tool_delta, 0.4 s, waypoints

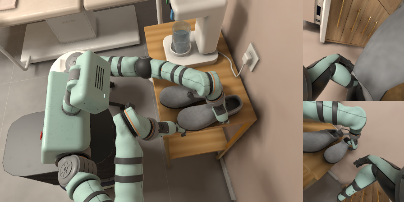R -11 677 217, 0 100 0, 99 0 15, 81, tips 13 -10 103, 18 89 104, 3 90 105. L 208 782 321, 36 88 29, -30 -19 94, 11, tips 13 -23 104, 17 -48 104, 3 -46 105. Camera 1627, -8 89 45, 100 9 0

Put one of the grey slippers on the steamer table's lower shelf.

R500500500500500500500 L500502491500500500489t505462480i499525487m501515491
